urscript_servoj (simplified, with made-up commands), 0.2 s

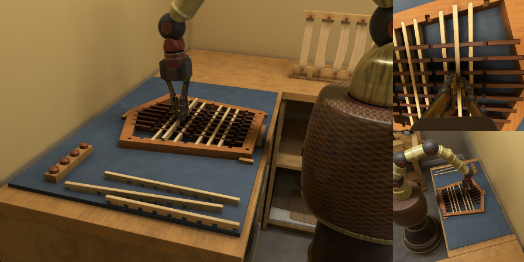R joints 0 29 35 82 -1 41 -93, 601 -6 59, -12 -1 -99, 99 6 -12, 9. Torso joints 249. Base. Camera 181 1062 537, 29 -86 -42, -94 -34 4
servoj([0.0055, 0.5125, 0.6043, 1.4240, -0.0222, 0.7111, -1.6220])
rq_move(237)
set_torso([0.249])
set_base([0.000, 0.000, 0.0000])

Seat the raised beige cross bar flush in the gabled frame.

servoj([0.0027, 0.5159, 0.6068, 1.4236, -0.0209, 0.7082, -1.6198])
rq_move(255)
set_base([0.000, 0.000, 0.0003])
